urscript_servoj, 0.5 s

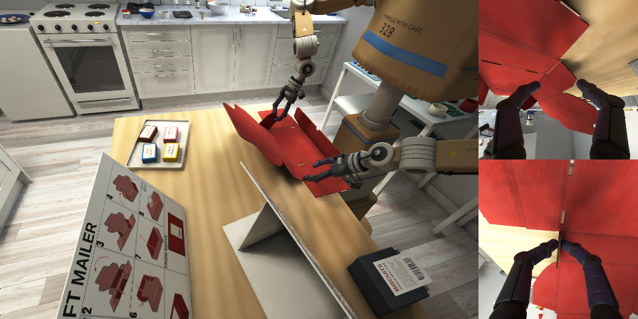R joints 78 13 -113 91 -57 -33 69, 429 -127 906, 37 3 -93, -9 100 0, 0, tips 0 -7 147, 0 10 147. L joints 34 48 -58 92 -38 -9 -41, 431 203 904, 37 -56 -74, 83 56 -1, 60, tips 0 39 146, 0 -37 146. Torso joints 639. Base. Camera 859 628 1465, -25 -67 -70, -96 28 6
servoj([1.3652, 0.2318, -1.9681, 1.5893, -0.9906, -0.5759, 1.2060]) # right
rq_move(254) # right
set_thumb([0.000, -0.007, 0.147]) # right
set_index([0.000, 0.010, 0.147]) # right
servoj([0.5919, 0.8315, -1.0114, 1.6000, -0.6604, -0.1634, -0.7225]) # left
rq_move(135) # left
set_thumb([0.000, 0.039, 0.146]) # left
set_index([0.000, -0.037, 0.146]) # left
set_torso([0.639])
set_base([0.000, 0.000, 0.0000])

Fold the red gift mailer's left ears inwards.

servoj([1.3048, 0.2382, -1.9926, 1.6433, -0.9748, -0.6635, 1.2401]) # right
set_thumb([0.000, 0.009, 0.137]) # right
set_index([0.000, -0.015, 0.133]) # right
servoj([0.6003, 0.8251, -1.0169, 1.5802, -0.6615, -0.1589, -0.7416]) # left
rq_move(134) # left
set_index([0.000, -0.038, 0.147]) # left
